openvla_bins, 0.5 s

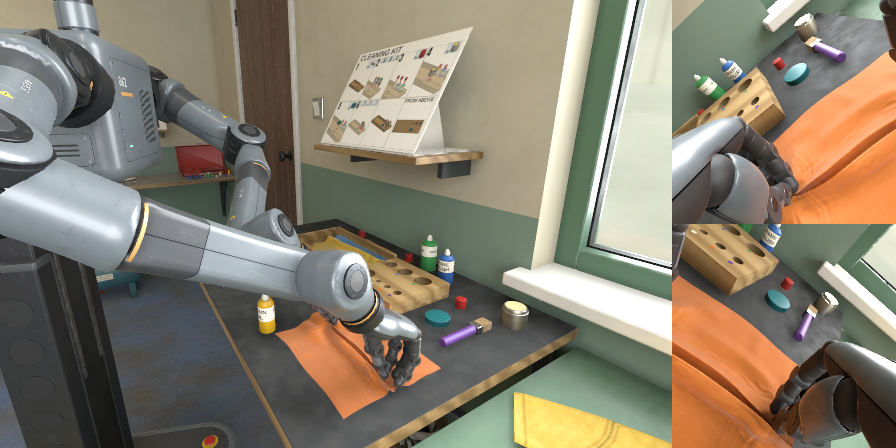R 78 234 578, 0 96 29, 85 -15 51, 0, tips 17 46 123, 25 59 125, 6 61 124, -13 50 121. L -16 188 722, 1 96 29, -85 16 -51, 0, tips 17 -52 117, 24 -56 124, 6 -53 123, -13 -51 121. Camera 417, -1 -96 -29

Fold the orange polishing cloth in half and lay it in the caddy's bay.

128 125 128 128 128 128 0 128 128 128 128 128 128 128 122 128 128 128 128 129 125 128 128 128 128 0 128 128 128 128 128 128 128 128 128 128 129 128
